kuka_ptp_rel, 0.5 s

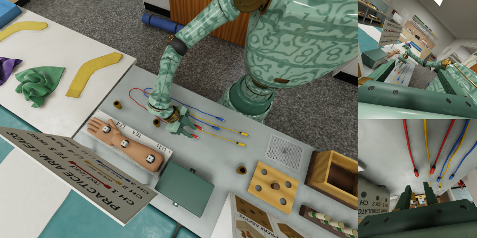R joints 14 46 -5 92 117 -100 -45, 438 -329 61, 13 65 -75, -98 18 -1, 32. L joints 65 40 -38 88 -67 88 -61, 496 118 417, -17 -98 -7, -89 12 44, 110. Torso joints 327. Base. Camera 656 -313 737, -36 -12 -93, -24 97 -3

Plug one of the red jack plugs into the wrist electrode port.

R: PTP_REL {A1 -0.68, A2 -2.33, A3 -0.24, A4 -1.87, A5 -2.92, A6 1.59, A7 -2.46}
